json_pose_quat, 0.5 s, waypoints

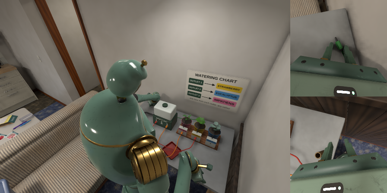R 338 -245 114, 44 -24 -87, -48 -88 0, 38. L 411 601 15, -6 50 -86, 99 11 0, 34. Base. Camera -26 -455 954, 27 77 -58, 91 -39 -9
{"right": {"position": [0.338, -0.245, 0.114], "rotation": [0.064, 0.936, -0.240, 0.249], "gripper": 0.038}, "left": {"position": [0.411, 0.601, 0.015], "rotation": [0.196, -0.644, -0.719, -0.175], "gripper": 0.034}, "base": [0.000, 0.000, 0.000]}

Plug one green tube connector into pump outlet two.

{"right": {"position": [0.338, -0.245, 0.115]}, "left": {"position": [0.413, 0.606, 0.013], "rotation": [0.196, -0.643, -0.721, -0.170]}}
